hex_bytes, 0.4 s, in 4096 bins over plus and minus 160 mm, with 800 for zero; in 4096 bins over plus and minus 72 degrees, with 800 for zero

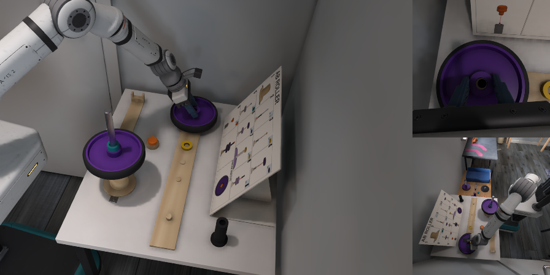R 24 900 969, 49 87 2, 3 0 -100, 41. Camera 952, 5 73 68, 100 -7 0

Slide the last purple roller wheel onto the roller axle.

88A80B6F0800800800FCE
